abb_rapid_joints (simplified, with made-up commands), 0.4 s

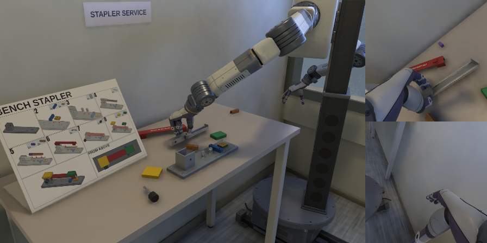R joints -56 -2 39 110 75 -50 -79, 101 -380 710, 0 0 -100, 97 26 0, 96, tips 15 -12 123, 21 106 124, 4 106 125, -13 107 122, -28 104 102. L joints -1 85 -37 74 -38 28 109, 420 614 832, 0 0 -100, -96 29 0, 15, tips 15 -31 124, 23 -61 125, 6 -61 125, -10 -41 57, -21 -40 52. Torso joints 759. Base. Camera -40 1607 1339, 39 -84 -38, -91 -42 0
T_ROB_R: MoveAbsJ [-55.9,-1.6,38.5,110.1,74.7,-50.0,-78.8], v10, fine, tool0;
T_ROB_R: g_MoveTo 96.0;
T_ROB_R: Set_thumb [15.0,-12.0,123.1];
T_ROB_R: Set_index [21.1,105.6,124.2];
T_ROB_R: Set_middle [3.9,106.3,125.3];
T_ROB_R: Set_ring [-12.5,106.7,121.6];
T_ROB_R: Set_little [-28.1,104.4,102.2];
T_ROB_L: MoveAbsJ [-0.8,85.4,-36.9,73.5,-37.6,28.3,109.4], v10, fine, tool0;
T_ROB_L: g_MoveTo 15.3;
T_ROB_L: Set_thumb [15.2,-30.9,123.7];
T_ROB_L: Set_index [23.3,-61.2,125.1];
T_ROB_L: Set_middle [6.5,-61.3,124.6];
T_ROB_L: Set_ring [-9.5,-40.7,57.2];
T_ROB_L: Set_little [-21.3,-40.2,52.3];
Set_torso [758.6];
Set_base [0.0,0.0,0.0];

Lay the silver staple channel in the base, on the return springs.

T_ROB_L: MoveAbsJ [-4.4,96.3,-43.4,72.7,-9.2,33.3,89.0], v200, fine, tool0;
T_ROB_L: g_MoveTo 0.3;
T_ROB_L: Set_thumb [18.1,-56.0,113.7];
T_ROB_L: Set_index [21.8,-47.3,119.7];
T_ROB_L: Set_middle [5.2,-49.7,119.3];
T_ROB_L: Set_ring [-10.1,-43.2,55.8];
T_ROB_L: Set_little [-21.4,-41.5,51.2];
